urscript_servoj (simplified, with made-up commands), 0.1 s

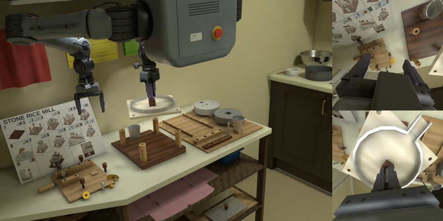R joints 92 10 -110 117 -71 -7 -7, 318 -18 292, 0 0 -100, 37 -93 0, 12. L joints 93 53 -116 119 -68 -10 124, 384 264 272, 0 -1 -100, -48 -88 0, 94. Torso joints 789. Base. Camera -893 720 776, 77 -52 -37, -58 -81 -6
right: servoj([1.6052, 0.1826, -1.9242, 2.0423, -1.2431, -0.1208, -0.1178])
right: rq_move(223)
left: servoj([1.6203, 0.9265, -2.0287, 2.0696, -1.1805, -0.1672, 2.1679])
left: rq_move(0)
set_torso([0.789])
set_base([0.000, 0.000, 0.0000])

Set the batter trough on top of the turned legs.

right: servoj([1.5917, 0.1397, -1.9641, 2.0053, -1.2051, -0.1381, -0.2116])
right: rq_move(255)
left: servoj([1.6242, 0.9277, -2.0267, 2.0722, -1.1842, -0.1642, 2.1700])
set_torso([0.788])
set_base([0.000, 0.000, 0.0001])
